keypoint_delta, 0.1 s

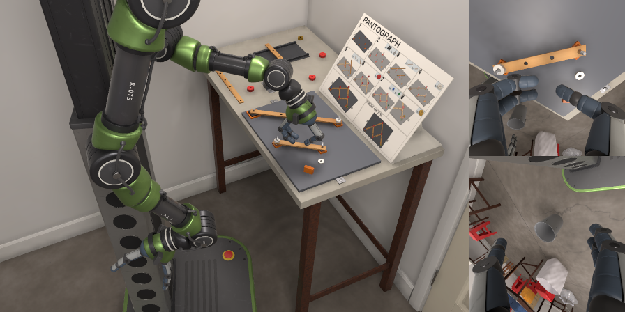R -297 1151 760, -51 85 -14, 85 52 -1, 126, tips 0 -75 146, 12 74 147, -12 74 147. L 158 1009 1116, 3 100 -2, 85 -4 -52, 24, tips 0 21 129, 12 -20 130, -12 -20 131. Base. Camera 1869, -3 69 73, 100 4 0

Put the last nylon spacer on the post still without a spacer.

R500500500500500500500500500 L547504465503501498495501503t500500500i500500500m500500500 B500500500
